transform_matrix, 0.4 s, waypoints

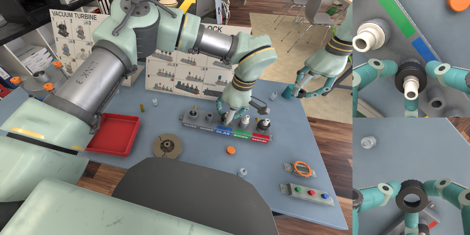R 590 -319 134, -1 0 -100, -98 -20 1, 31, tips 0 -22 146, 20 12 146, -21 13 145. L 465 -85 67, 0 0 -100, -99 13 0, 39, tips 0 28 146, 24 -13 146, -24 -14 147. Base. Head 14 52. Camera 99 16 489, 59 15 -79, 25 -97 0
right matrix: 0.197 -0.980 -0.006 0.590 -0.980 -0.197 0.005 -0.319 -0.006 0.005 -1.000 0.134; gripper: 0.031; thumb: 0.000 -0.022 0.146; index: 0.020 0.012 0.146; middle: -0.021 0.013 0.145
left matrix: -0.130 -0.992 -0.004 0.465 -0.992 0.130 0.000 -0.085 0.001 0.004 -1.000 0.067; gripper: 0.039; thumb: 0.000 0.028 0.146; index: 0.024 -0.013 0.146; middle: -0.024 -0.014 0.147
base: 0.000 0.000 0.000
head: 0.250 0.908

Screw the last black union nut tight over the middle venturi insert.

right matrix: 0.197 -0.980 -0.007 0.590 -0.980 -0.197 0.005 -0.319 -0.006 0.005 -1.000 0.134; gripper: 0.016; thumb: -0.001 -0.005 0.138; index: -0.006 -0.001 0.131; middle: 0.005 -0.001 0.130
left matrix: 0.801 -0.599 -0.004 0.466 -0.599 -0.801 -0.003 -0.084 -0.001 0.005 -1.000 0.066; gripper: 0.042; thumb: 0.000 0.029 0.146; index: 0.025 -0.015 0.146; middle: -0.025 -0.014 0.146
